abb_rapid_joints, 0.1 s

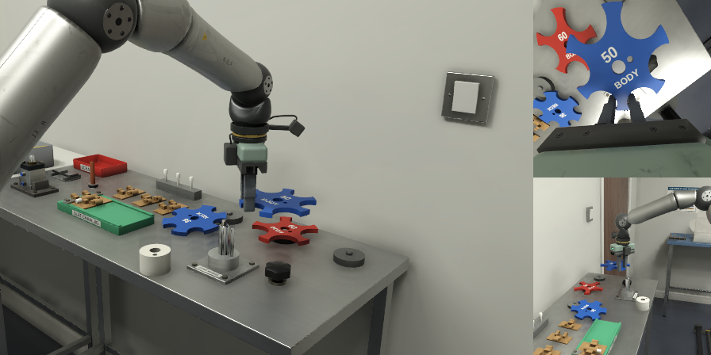R joints 20 34 26 83 -16 66 -131, 617 -27 133, 1 0 -100, -64 -77 -1, 22. Torso joints 472. Base. Camera -113 -629 465, 76 58 -29, 62 -79 4
MoveAbsJ [20.1,34.2,26.1,83.1,-15.8,65.8,-131.4], vmax, fine, tool0;
g_MoveTo 22.1;
Set_torso [471.8];
Set_base [0.0,0.0,0.0];

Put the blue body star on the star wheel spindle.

MoveAbsJ [21.1,28.6,28.7,92.8,-15.1,62.4,-134.6], vmax, fine, tool0;
g_MoveTo 12.1;
Set_base [0.0,0.2,0.0];
